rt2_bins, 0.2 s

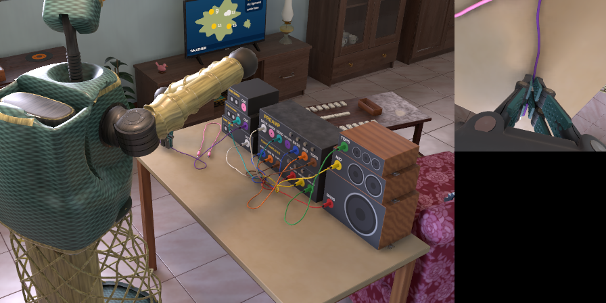R 615 73 35, 0 0 -100, -98 18 0, 6. Base. Camera -1189 -1286 1350, 74 43 -52, 50 -86 1

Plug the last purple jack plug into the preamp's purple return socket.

0 127 112 164 127 129 107 255 128 128 128
